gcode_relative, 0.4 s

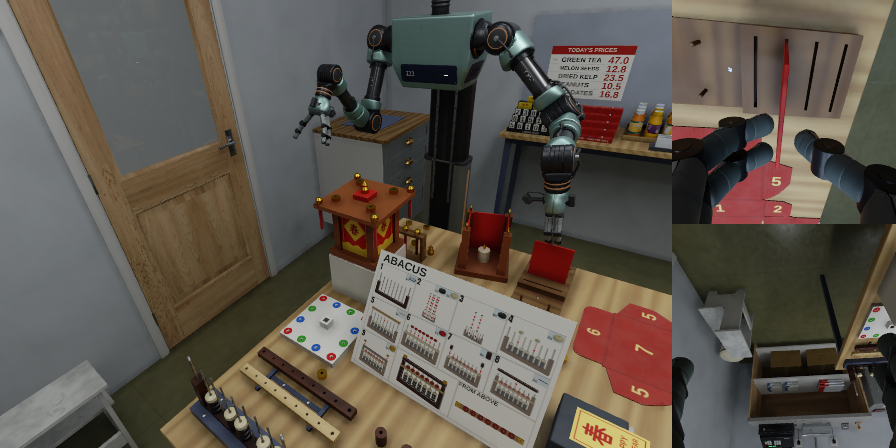R 541 -238 378, 56 0 -83, 0 100 0, 126, tips 0 -75 146, 12 74 147, -12 74 147. L 428 578 177, -5 17 -98, -100 -6 4, 14, tips 0 16 145, 12 -15 146, -12 -15 146. Base. Camera 1465 702 795, -63 -58 -52, -64 76 -8

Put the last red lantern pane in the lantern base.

T2 G91 G1 X0.0 Y1.2 Z-2.5 A0.0 B0.1 C-1.2 S14.7
